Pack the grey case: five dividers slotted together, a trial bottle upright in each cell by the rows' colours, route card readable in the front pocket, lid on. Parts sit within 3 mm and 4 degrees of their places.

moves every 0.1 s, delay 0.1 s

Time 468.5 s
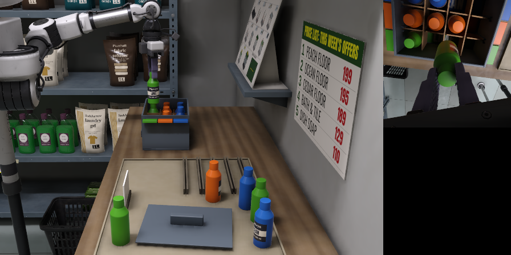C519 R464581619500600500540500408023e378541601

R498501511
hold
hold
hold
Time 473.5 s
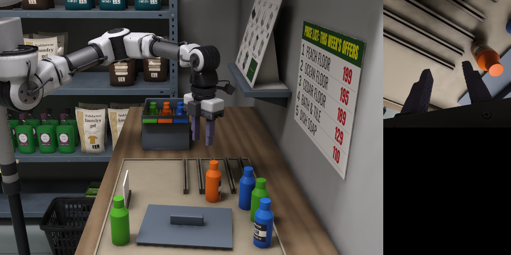C519 R508604517500600500570500428042e444546580

R514503466500497500500e522500475
R509503479
R504501490
R501500497
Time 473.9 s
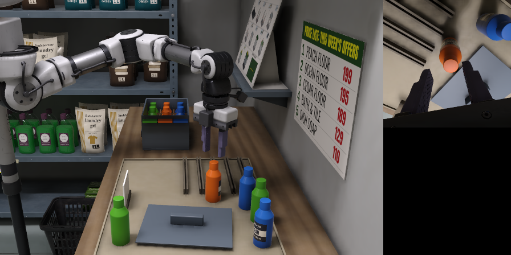C519 R515605502500600501573501432042e454545569

hold
hold
R500506500499500500500
R500513500
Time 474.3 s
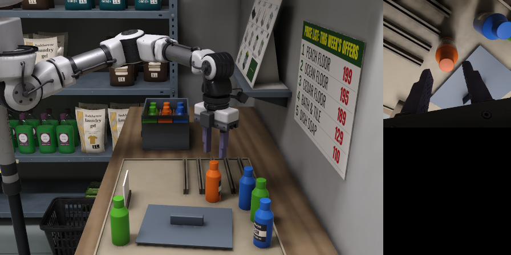C519 R515605502500600500573500432042e455545568

R499518500
R499518500
R500515500
R500512500
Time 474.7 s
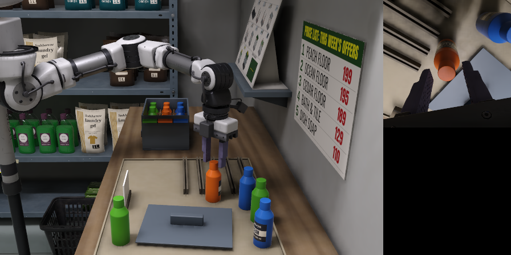C519 R515613502500600500573500432042e455549569

hold
hold
R500500500500499499460
R500500500500499499460
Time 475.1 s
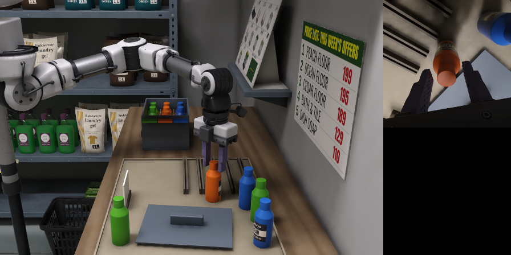C519 R515615501500600500573500432042e455551569

R500500500500500500460
R500500500500501500466
hold
hold
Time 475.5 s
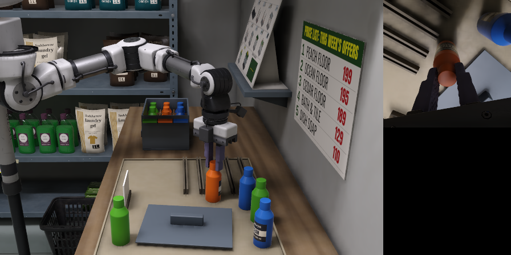C519 R515615501501600500573499432023e455551569

R500499500
R500492500e499492499
R500482500
R500468500
R500456501
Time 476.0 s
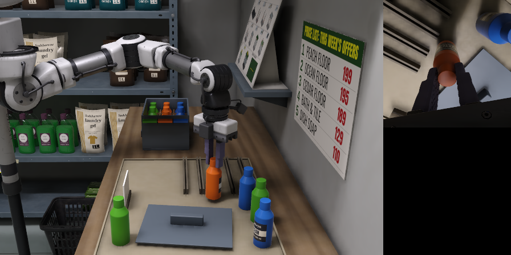C519 R515611501501600500573499432023e455549569

R500449502500499500500e495475497
R498449505e493474498
R493455516500498500500e486478507
R489465530500496500500e479484516
